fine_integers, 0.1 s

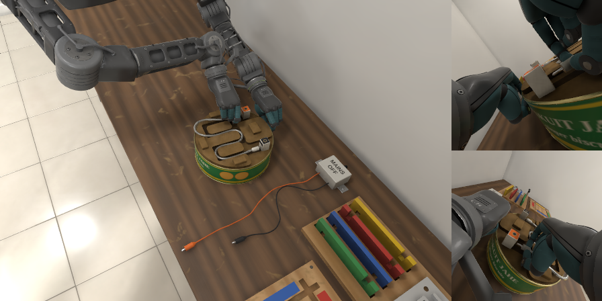R 509 108 76, 18 -2 -98, 95 -25 18, 0, tips 18 37 106, 19 57 107, 7 45 63, -10 43 55. L 594 195 45, 55 -11 -83, -81 15 -56, 0, tips 16 -42 105, 19 -51 108, 7 -46 62, -10 -44 56. Base. Camera 1042 -338 826, -48 38 -79, 60 80 3
50890,10826,7637,23819,18347,1976,0,1754,3667,10567,1855,5699,10706,668,4462,6335,-991,4297,5549,59430,19481,4486,-17151,20771,-6440,0,1605,-4167,10544,1928,-5058,10758,660,-4563,6202,-1001,-4358,5558,0,0,0

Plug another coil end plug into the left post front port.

50817,10833,7048,23789,18540,2117,0,1878,4994,9941,2251,4110,9515,669,4465,6328,-988,4247,5569,59164,18948,4339,-17328,20582,-6385,48,1808,-4267,10346,2031,-4859,10561,660,-4600,6064,-999,-4399,5466,9,0,0
